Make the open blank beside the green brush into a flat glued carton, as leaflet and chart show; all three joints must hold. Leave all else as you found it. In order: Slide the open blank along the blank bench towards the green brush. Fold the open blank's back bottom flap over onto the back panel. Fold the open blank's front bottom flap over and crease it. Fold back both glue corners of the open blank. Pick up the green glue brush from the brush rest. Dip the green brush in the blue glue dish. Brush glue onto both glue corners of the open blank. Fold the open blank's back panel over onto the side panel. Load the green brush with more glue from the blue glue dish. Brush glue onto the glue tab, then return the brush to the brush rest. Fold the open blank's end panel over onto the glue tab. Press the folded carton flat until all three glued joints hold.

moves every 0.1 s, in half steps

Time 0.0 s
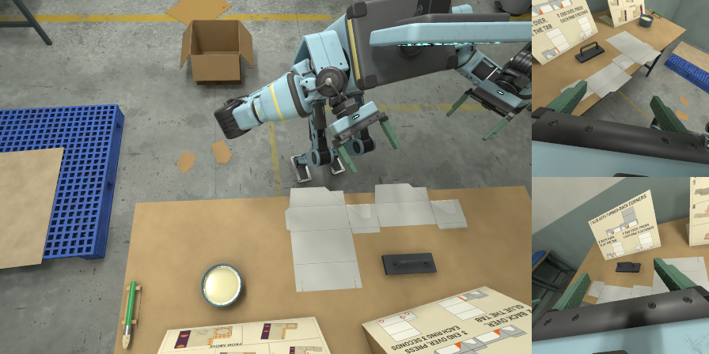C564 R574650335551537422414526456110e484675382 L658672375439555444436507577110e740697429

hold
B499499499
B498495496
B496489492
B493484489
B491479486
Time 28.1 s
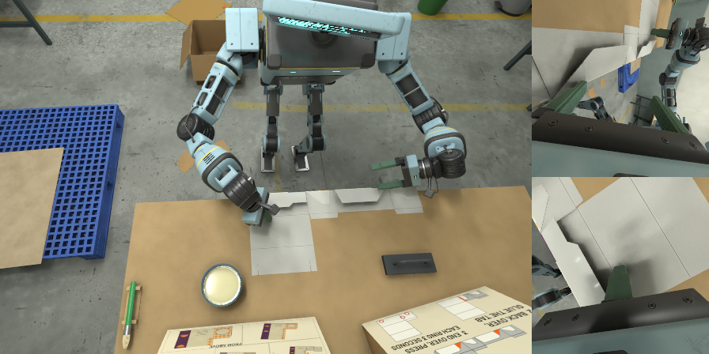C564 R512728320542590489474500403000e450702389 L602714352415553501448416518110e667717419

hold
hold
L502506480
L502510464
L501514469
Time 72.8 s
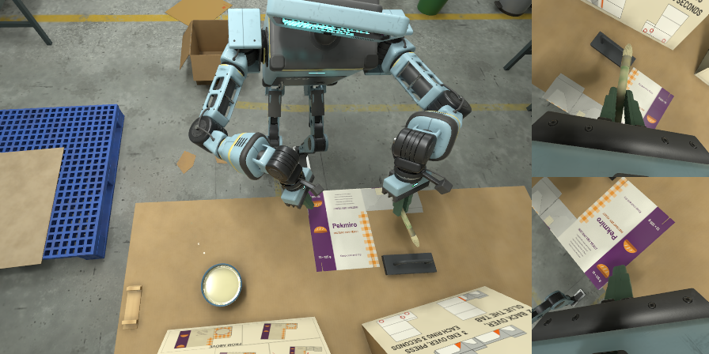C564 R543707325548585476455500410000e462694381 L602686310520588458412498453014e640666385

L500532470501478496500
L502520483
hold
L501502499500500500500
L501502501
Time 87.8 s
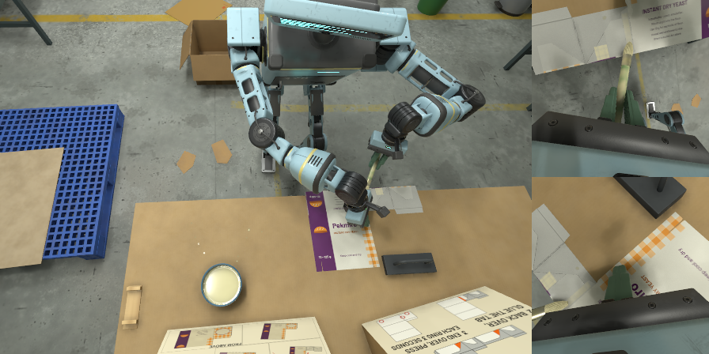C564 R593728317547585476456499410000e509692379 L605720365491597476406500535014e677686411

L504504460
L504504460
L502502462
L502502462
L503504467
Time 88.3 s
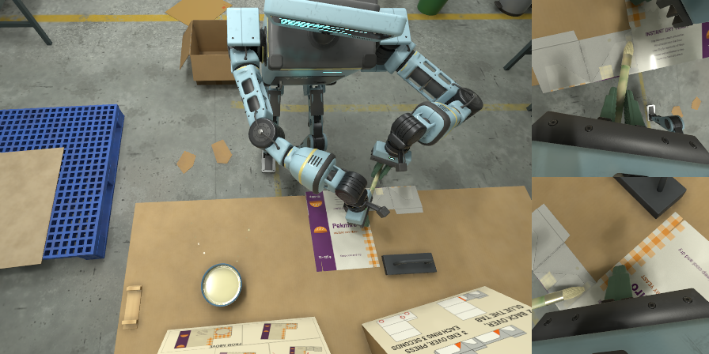C564 R593728317547585476456500410000e509692379 L606721355491597477406500535014e674687407

L501504493
L501504520
L499504534
L498502536e512494511
L498502536
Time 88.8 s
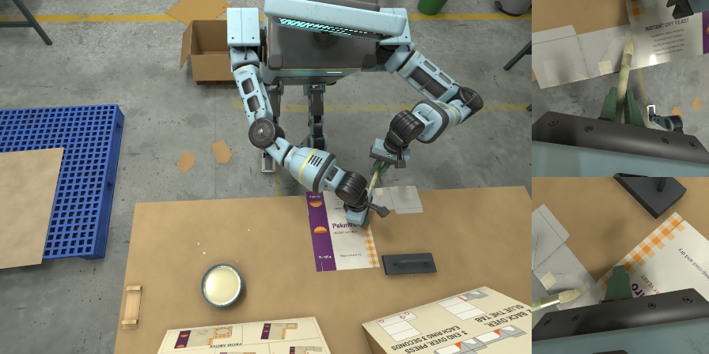C564 R593728317547585476456500410000e509692379 L606721360491597476406500535014e675686409

L499502534
L499502534
L497502530
L500502506
L503502479
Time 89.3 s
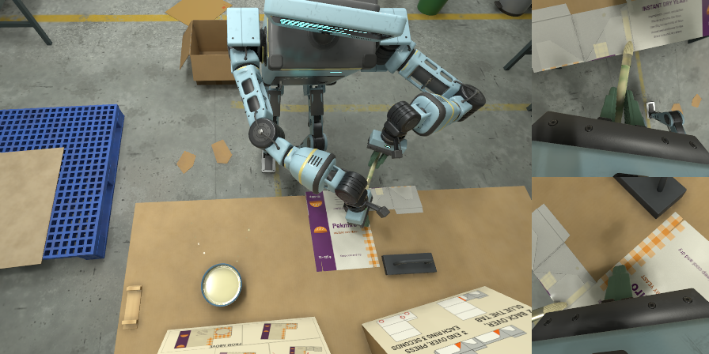C564 R593728317547585476456499410000e509692379 L605721367491597476406500535014e677686411

L502502464
L502502462
L502504462
L502504462
L504502463
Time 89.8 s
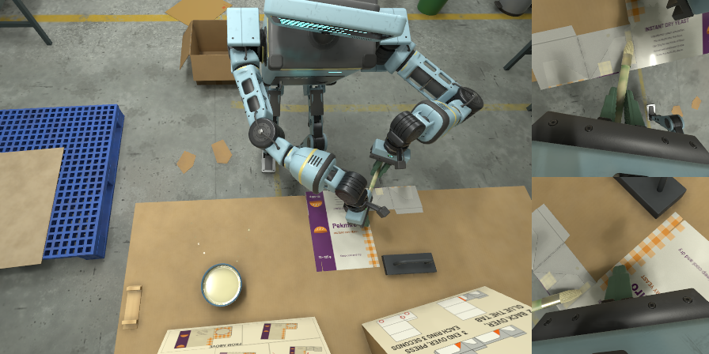C564 R593728317547585476456499410000e509692379 L606721357491597477406500535014e674687408

L502498464
L505482477
L510464492501500499500
L528456501504500498500
L547460502507500498500
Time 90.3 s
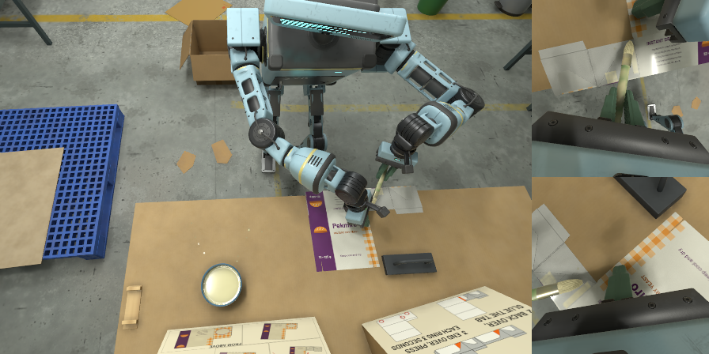C564 R593728317547585476456500410000e509692379 L609715353492597478406500535014e673684407

L547470502508500497500
L534482501
L518492501503500500500e507488507
hold
hold
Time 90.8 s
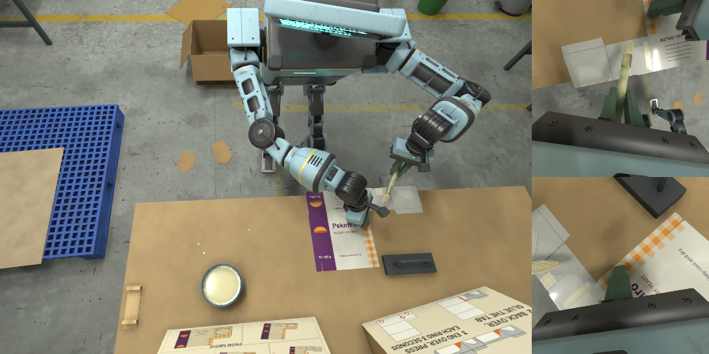C564 R593728317547585476456500410000e509693379 L617710353493598483406500535014e676680409

hold
hold
hold
L500502497
hold
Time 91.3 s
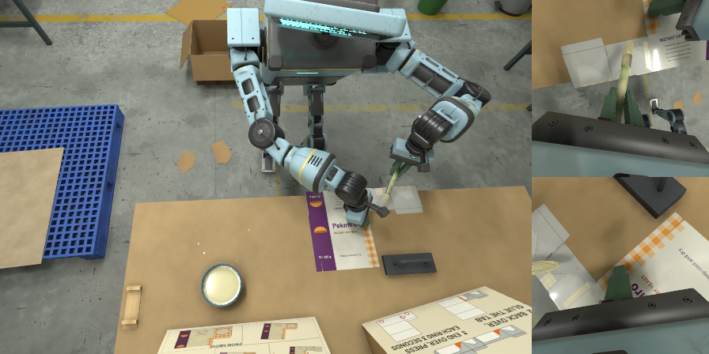C564 R593728317547585476456500410000e509693379 L617710353493598483406500535014e676680409

hold
hold
R485482502 L498482487497490497500
R469456507 L496466472493482496500
R459438509 L495464458489474498500
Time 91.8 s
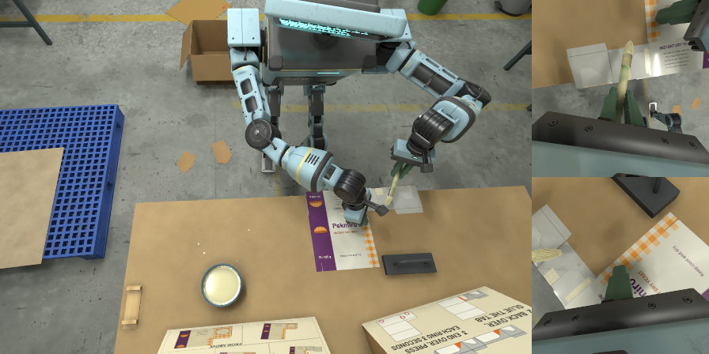C564 R590723317547585476456499410000e505692378 L616706350496598480404502529014e674679407

R461436510 L500472449489470498500
R466442507 L508474437487468496500
R472454507 L515470427487468496500
R483474504 L524466422487468496500
L536468425486468498500
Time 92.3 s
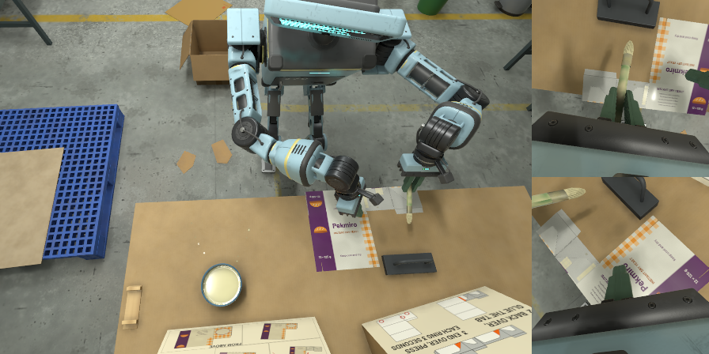C564 R582710319547585476456499410000e496687376 L619699335505595470400506502014e667674399

L547478430486466498500
L556488438487468496500
L552496455488474495500
R500500500 L542502471490480496500
L525504485
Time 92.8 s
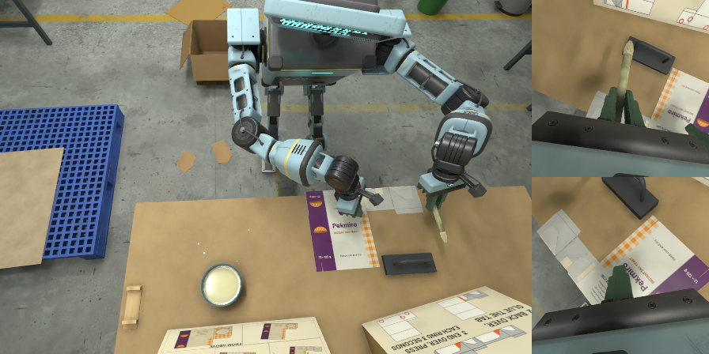C564 R582710319547585476456500410000e496687376 L632695319518591463404508474014e664672397

hold
L500500500
hold
hold
hold
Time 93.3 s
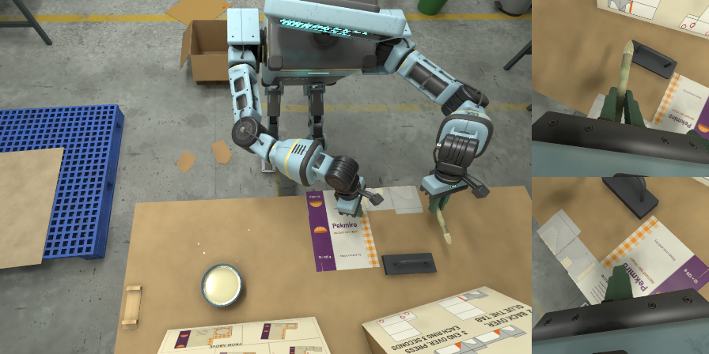C564 R582710319547585476456500410000e496687376 L634695318519590462405508471014e664672398

hold
L499498501
hold
hold
hold
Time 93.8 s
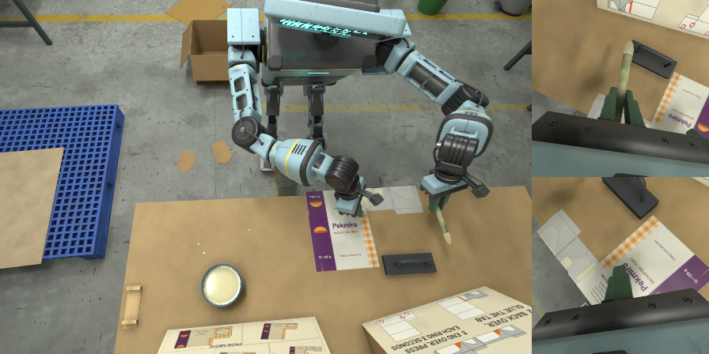C564 R582710319547585476456500410000e496687376 L634695318519590462405508471014e664672398

B501499497
B503495490
B506491480
B510486469
B513481458
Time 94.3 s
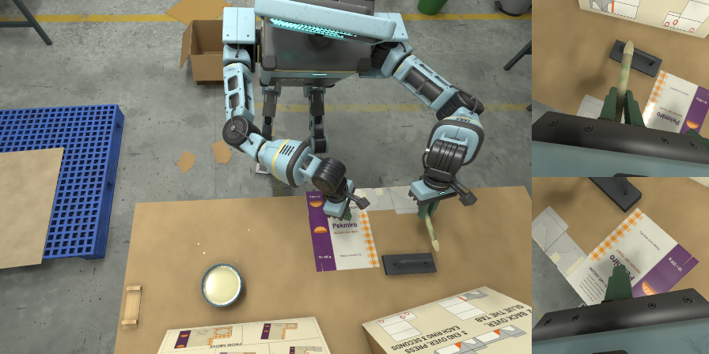C564 R572710316546585474452499412000e487687376 L624695313517590461403508475014e656672389

B515477449
L499500499 B517474442
B519471435
L500500500 B520468429
B521466425
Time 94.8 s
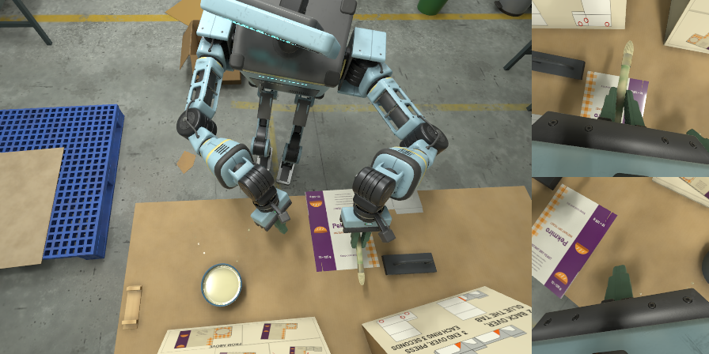C564 R515710305538585464432500427000e449687384 L565695289507591458400508499014e616672357

B522465423
B523464422
B522465422
B521466424
B521467427
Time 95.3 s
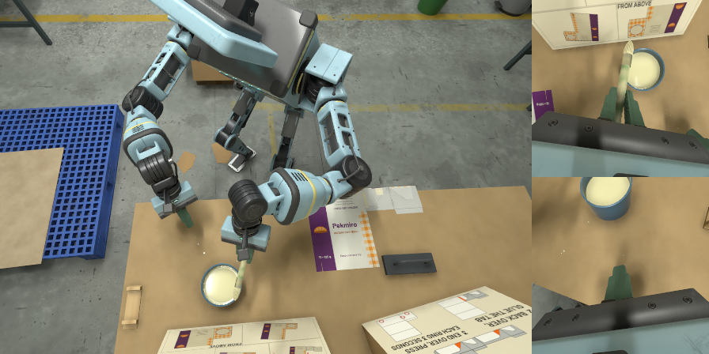C564 R444710312526585454414500450000e405687406 L487695282495591458405508529014e557672332

B520469432
B518472439
B515476446
B513480455
B511484464
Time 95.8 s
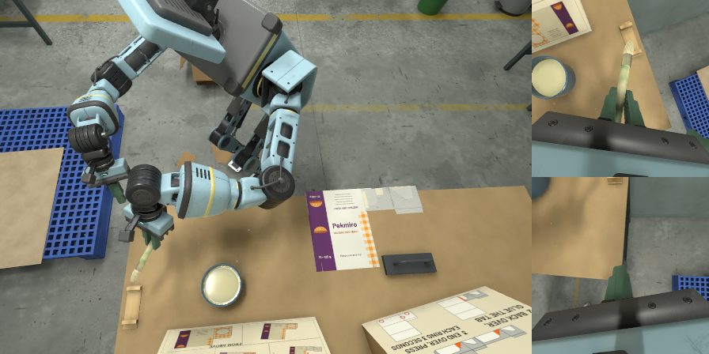C564 R394710331516585449405500470000e376687431 L429695292486590460413508549014e508672325

B508489474
B505494485
hold
hold
hold
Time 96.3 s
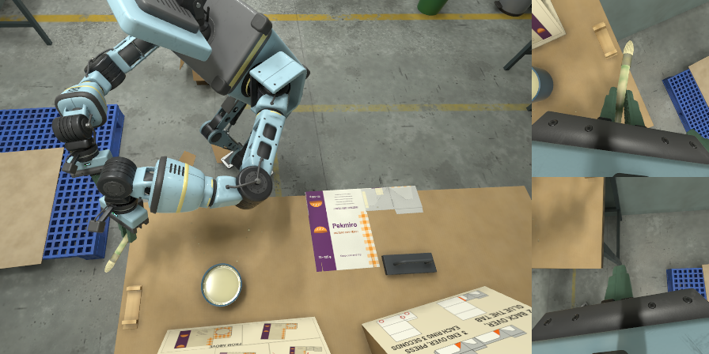C564 R384710336513585449403500475000e371687438 L416695295483590461416508554014e497672325

hold
hold
R500500500 L491502481496490502500
L481506458490480505500
L474512442489474506500
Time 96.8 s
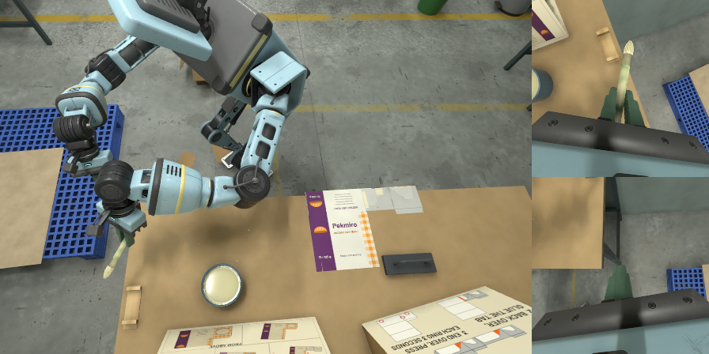C564 R384710336513585449403500475000e371687438 L415695291485589457412508547014e494672325

L474516430488472508500
L479522422488470508500
L483528420488468508500
L489534423488468508500
L496536429486470509500
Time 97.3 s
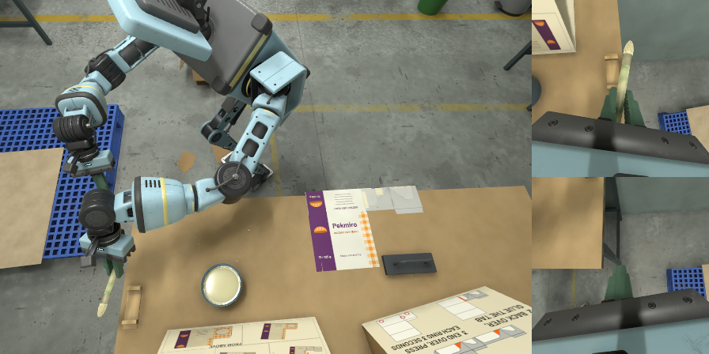C564 R384710336513585449403500475000e371687438 L410702270494583444402506519014e483673329

L506534440486470509500
L512528451488470508500
L512520465489476506500
L512514478492482503500
L508506488496490502500
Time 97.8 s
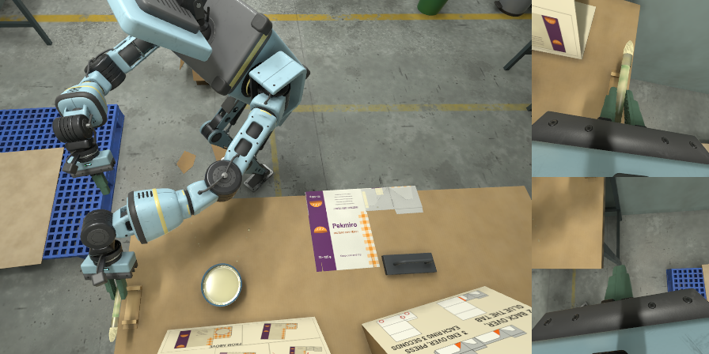C564 R384710336513585449403500475000e371687438 L413709259503576435400501495014e477676331

L503502497
hold
hold
hold
hold
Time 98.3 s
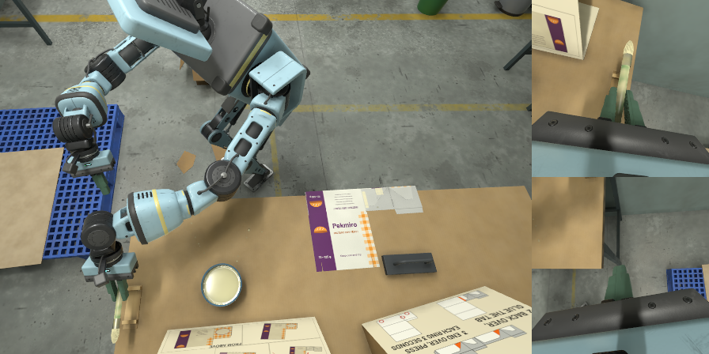C564 R384710336513585449403500475000e371687438 L413709258504576435400500494014e477676331

L501500499
hold
hold
hold
L501524493
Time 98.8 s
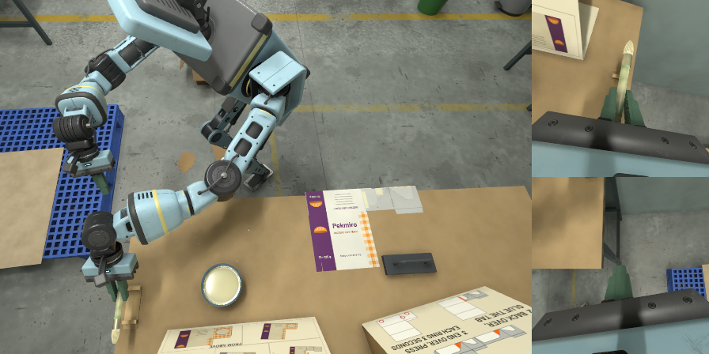C564 R384710336513585449403500475000e371687438 L413709258504576435400500494014e477676331

L502548486
L499560483
L499558483
L499548489
L501536496
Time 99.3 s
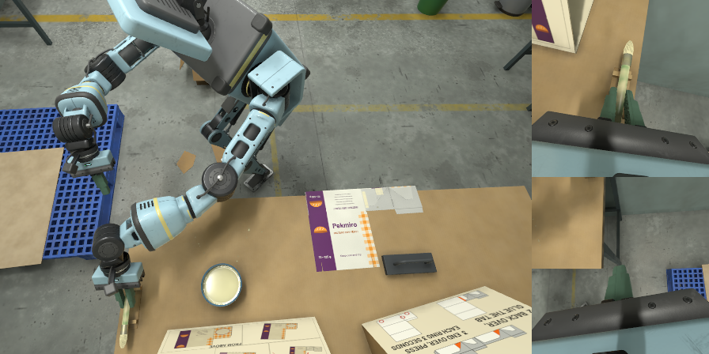C564 R384710336513585449403500475000e371687438 L414723254504576435400500494014e475682333

L501528499
L500524500
L500514500
hold
hold
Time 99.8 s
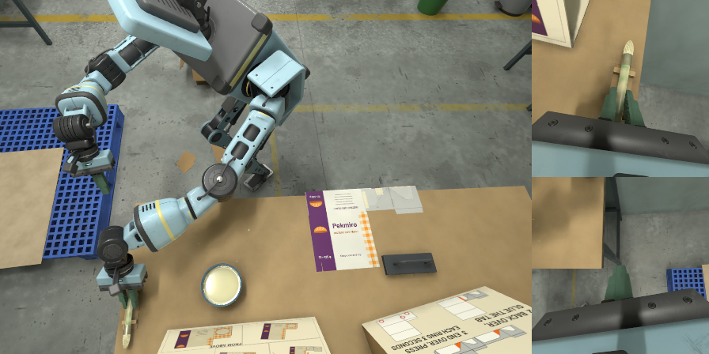C564 R384710336513585449403500475000e371687438 L414727254504575434400500494014e475685333

L499506501503500500520
hold
hold
hold
L501494501
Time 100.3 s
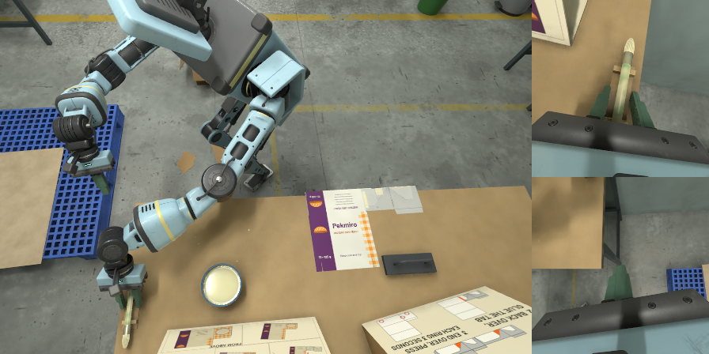C564 R384710336513585449403500475000e371687438 L414728254504576435400500494034e475685333

L500474506
L499452510
L495438512500502500500
L489436512501506501500
L469440504501516501500
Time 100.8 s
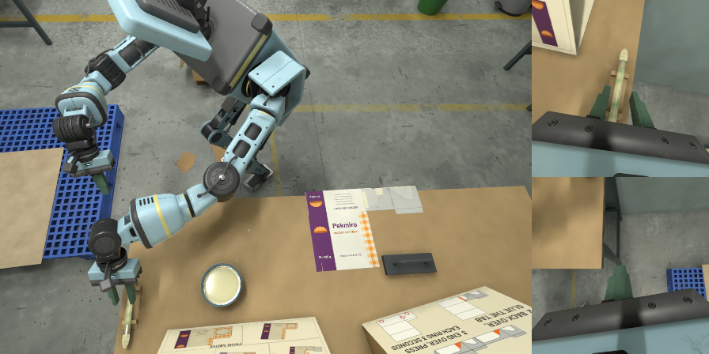C564 R384710336513585449403500475000e371687438 L412715257502576435400500496034e476679332

L449446497503528503500
L442450493504534504500
L451454491504534504500
L466458490504534504500
L480460490503534506500
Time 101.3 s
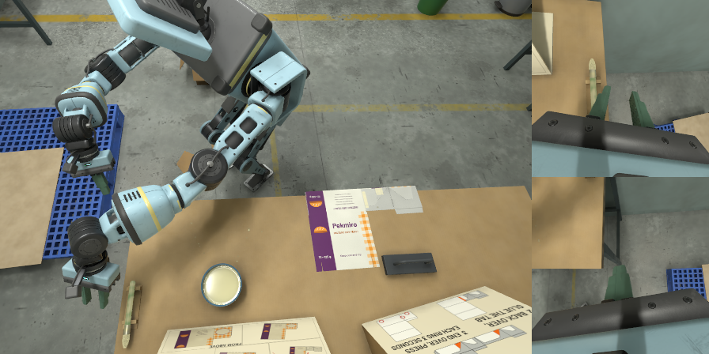C564 R384710336513585449403500475000e371687438 L400702254482578440403497525034e467670337

L495464493503534506500
L511470497503534506500
L523476505502534507500
L532484515502534507500
L537494528503534506500
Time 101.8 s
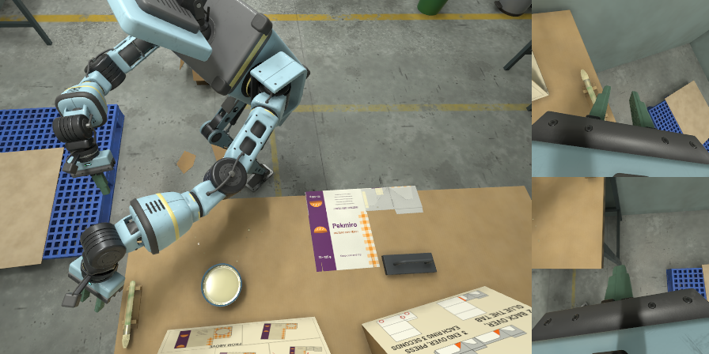C564 R384710336513585449403500475000e371687438 L403695255460578452416491554034e482671329

L536498538503534506500
L529502537503528506500
L521504530502520504500
L511506518501510501500
hold
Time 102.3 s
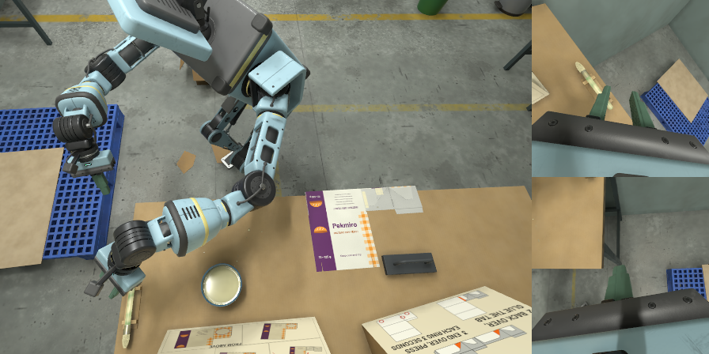C564 R384710336513585449403500475000e371687438 L410695263448577463431487571034e499677324

hold
hold
B500501501
B498503506
B495506515
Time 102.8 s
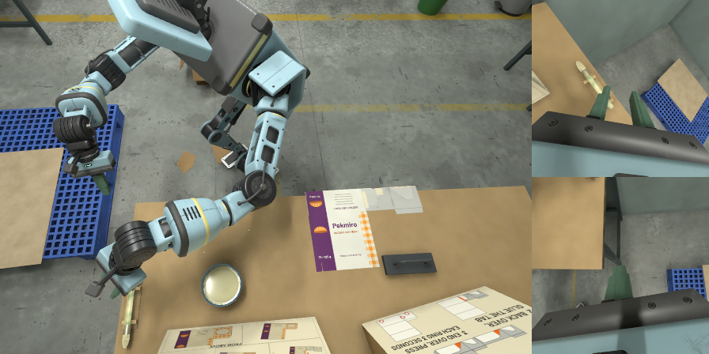C564 R385710335513585449403500474000e372687437 L411695263449577463430487570034e500677324

B492511526
B489515536
B485519545
B482523554
B480526562
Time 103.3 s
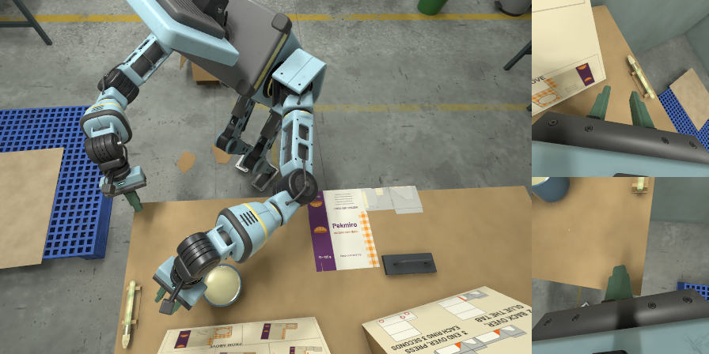C564 R416710320521585451408500460000e388687419 L453695253455577456420487559034e532677326

B478528568
B476530572
B475531576
B474532578
B474532579
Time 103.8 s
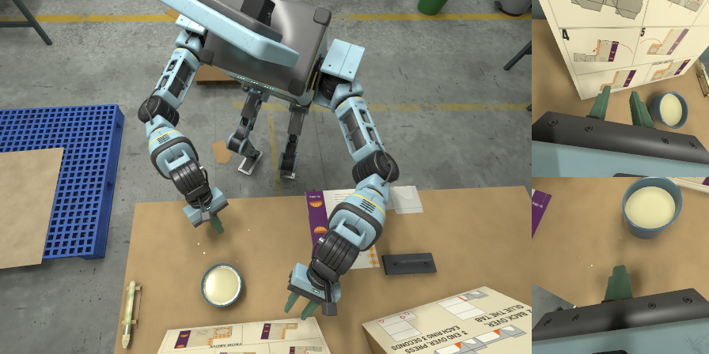C564 R482710305533585459423500436000e427687392 L536695250469577445407487535034e591677343

B475532578
B476530575
B477529571
B478527566
B481524559
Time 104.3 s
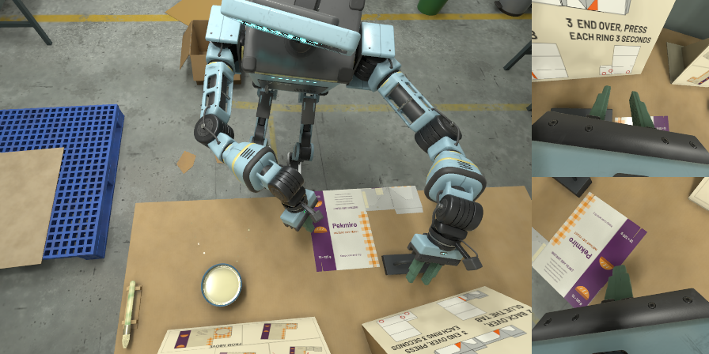C564 R548710308543585470443500418000e472687376 L615695271485577438401487508034e642677375

B484521551
B487518542
B490514533
B493510523
B496505512
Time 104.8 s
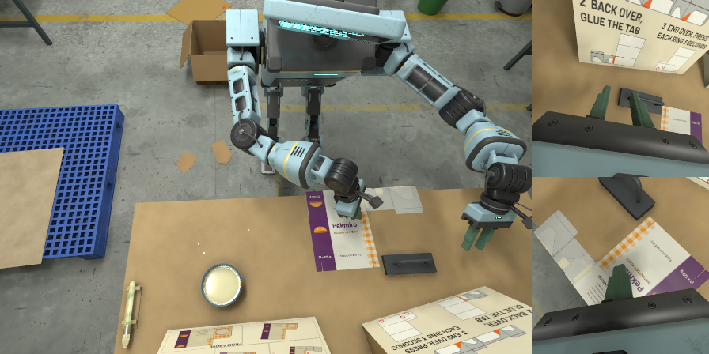C564 R582710318547585477456499410000e497687374 L655695291494577437401487493034e666677398

hold
hold
hold
hold
hold
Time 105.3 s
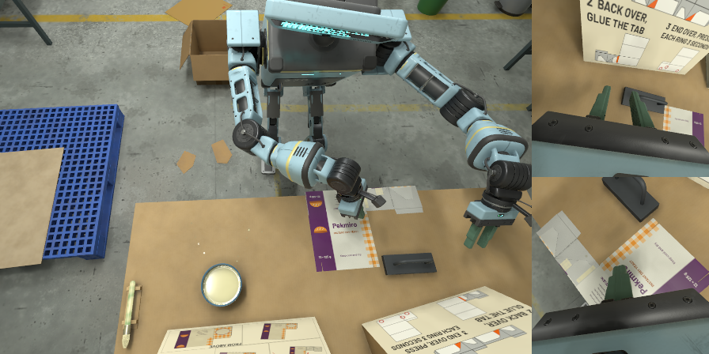C564 R583710318547585477457500410000e497687374 L655695291495577437401487492034e666677398

hold
hold
hold
Le491520495
Le485532492
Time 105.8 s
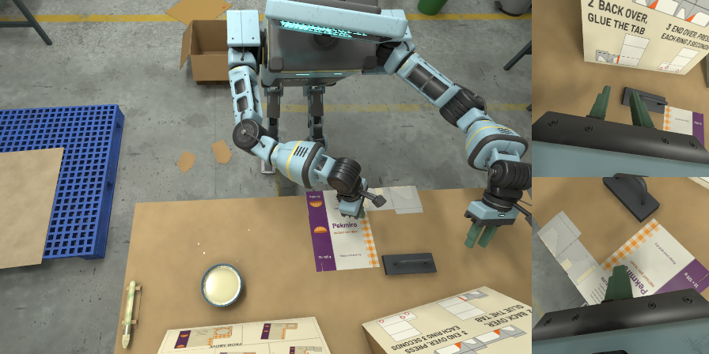C564 R583710318547585477457500410000e497687374 L656695292495577437401487492034e666679398

Le484530491
Le484524491
L500500500e481526491
Le480526490
L501502499e477526490
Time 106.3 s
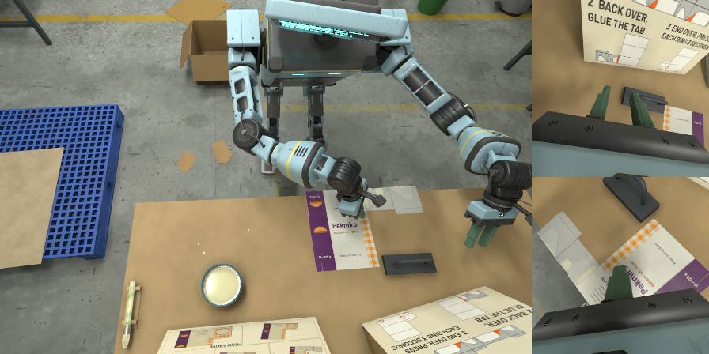C564 R583710318547585477457500410000e497687374 L655695291495577437401487493034e661686395

Le477524490
L501500501e475522488
Le477520490
L500500500
hold
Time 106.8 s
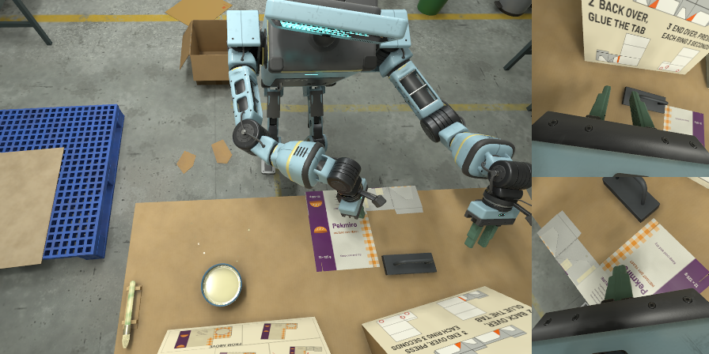C564 R583710318547585477457500410000e497687374 L655695291495577437401487493034e655691393

hold
L500500500
hold
L502502504499502501500
L501512528497512503500
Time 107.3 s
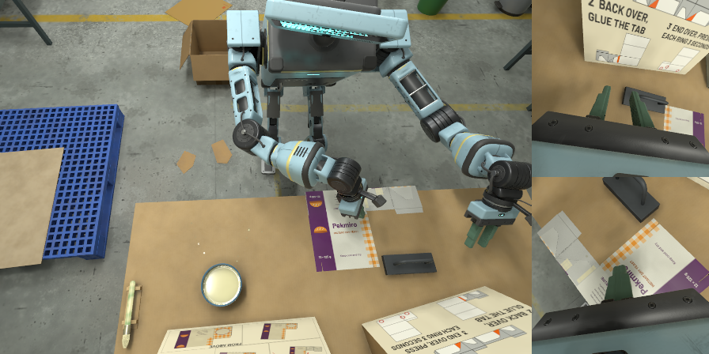C564 R583710318547585477457500410000e497687374 L656695292494577437401487493034e656692393

L503524556497524503500
L501542574496532504500e545564554
L495554580496536504500e543572566
L489558587494536503500e543568574
L486554593493538499500e542562581
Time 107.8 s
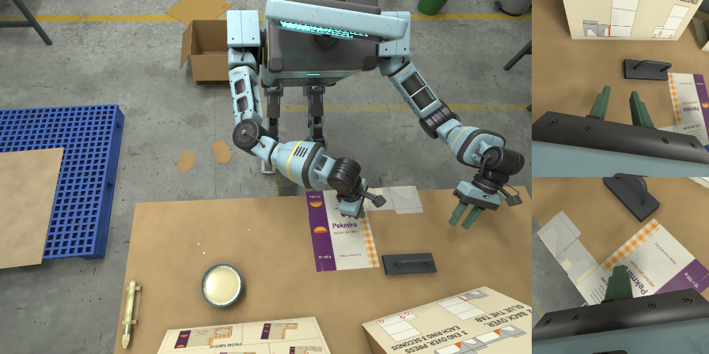C564 R583710318547585477457500410000e497687374 L654707311474574438404485521034e667709409

L482544597491538498500
L482538600491536498500
L482532603491536495500
L481528604490536493500
L481524607490536493500e524524592
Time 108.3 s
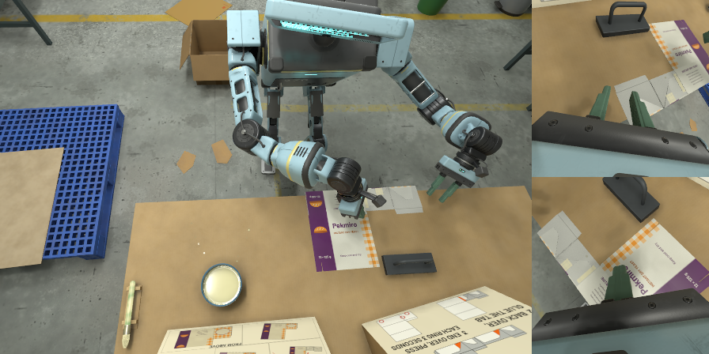C564 R583710318548585477457500410000e497687374 L649717338458571443416492553034e678719434

L481522604490534493500e517522588
L484518586493528493500e511516572
L489512563494522495500
L493506534
L498504511500504500500
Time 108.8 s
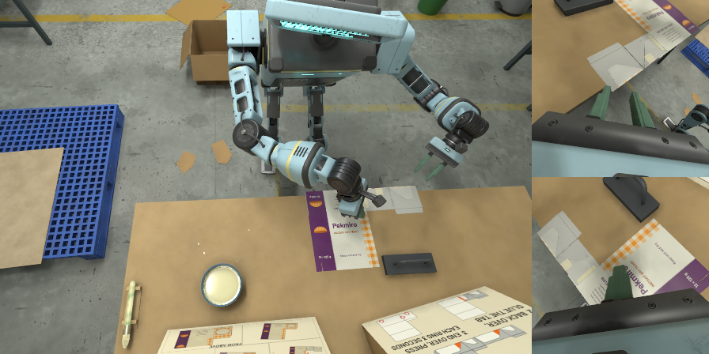C564 R583710318547585477457500410000e497687374 L645721358449569449429500571034e680723451

hold
hold
hold
hold
hold
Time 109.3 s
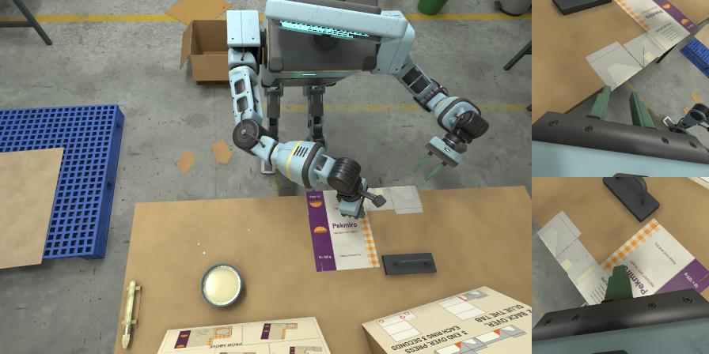C564 R583710318547585477457500410000e497687374 L645721358449569450430500571034e680724451

L499500499
hold
hold
hold
R477508520 L500500500500500500466
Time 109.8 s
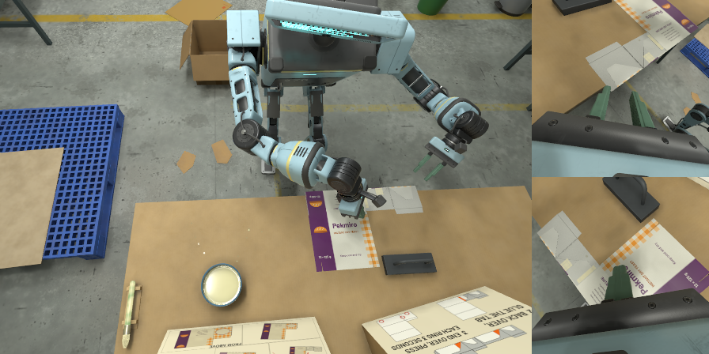C564 R583710318547585477457500410000e497687374 L645721358449570449430500571034e680723451

R454518539501500501500 L500504500499500501500
R437524551 L497526506495502506500
R432526560501502501500 L499552510489502512500
R429526563 L499562507487500515500
R431526561503500503500 L497558500488500513500
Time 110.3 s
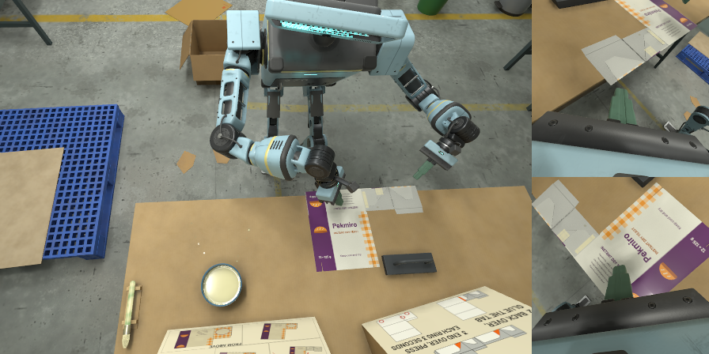C564 R567716332546585477456499410000e476697376 L645730359443562445431500572000e675731458

R438530554503500503500 L494552495489500512500
R448534545 L492546490489500509500
R470536527501500501500 L492530482492500506500
R489534509 L490514475497500503500
R499526501 L491504471
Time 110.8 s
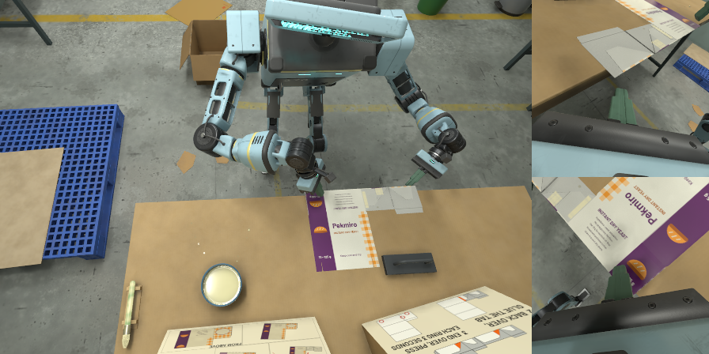C564 R556725342545586477456500410000e464703381 L643740355439553441431500572000e668738460

R500518500 L492496474e494502471
R500512500 L496478483
R500510500 L498460493
R500510500 L500452497
R499514499 L498450496
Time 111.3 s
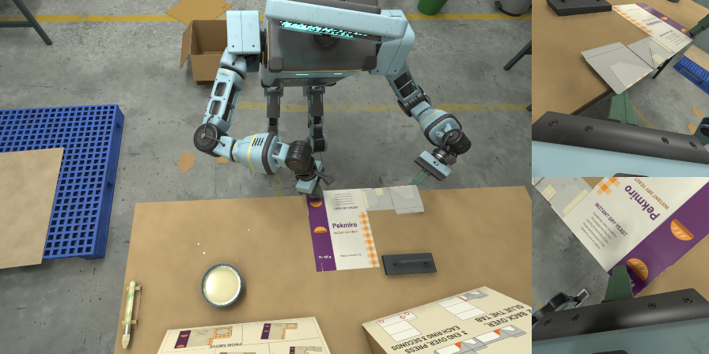C564 R556728342545586477456500410000e464705382 L641733351439553441431500572000e670736454

L494450486501500499500
L485448478504500496500
L469448480507500493500e510476450
L454450485508500491500
L441460487508500491500
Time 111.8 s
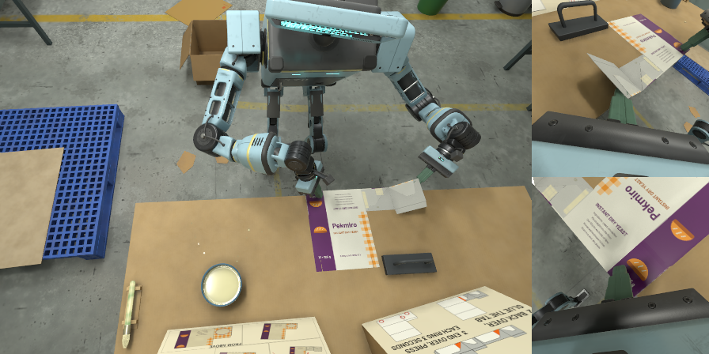C564 R556728342546586477456500410000e463705382 L635719347442559443430500572000e673729442

R500514500 L433472485511500491500
L430484482512500489500
L428496481511502488500e473490435
L428506481511502488500
L430514479511504488500
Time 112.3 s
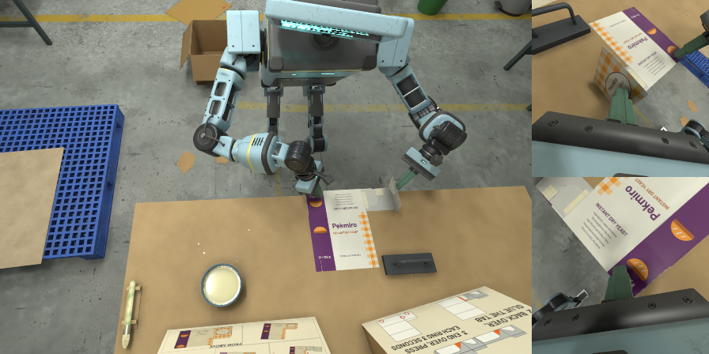C564 R556728342546586477456500410000e463705382 L616715343448570451431500572000e668725425

L435518479512508487500
L441520479513512485500
L447522481513514485500
L451526488511514485500
L457530494508514488500
